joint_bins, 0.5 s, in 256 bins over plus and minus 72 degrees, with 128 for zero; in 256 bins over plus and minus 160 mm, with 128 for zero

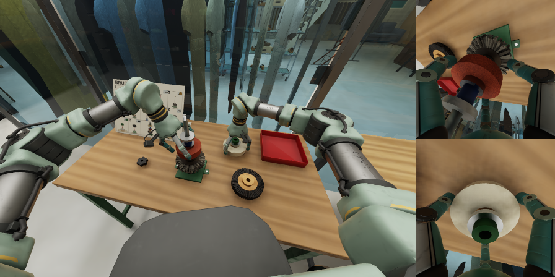R joints 84 31 -92 75 -125 101 128, 590 -207 32, 0 0 -100, 41 91 0, 119, tips 0 -68 148, 59 33 147, -59 33 147. L joints 83 29 -72 98 -116 104 116, 494 43 153, -6 -37 -93, 15 91 -38, 105, tips 0 52 147, 56 -33 146, -56 -32 147. Torso joints 253. Base. Head -7 43. Camera 109 -10 553, 72 -9 -69, -12 -99 0

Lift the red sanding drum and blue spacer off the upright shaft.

128 128 128 128 128 128 128 244 128 123 127 133 132 128 123 131 128 128 128 128 128 128 128 128 137 128 111 126 106 140 125 149 141 125 128 128 128 128 128 128
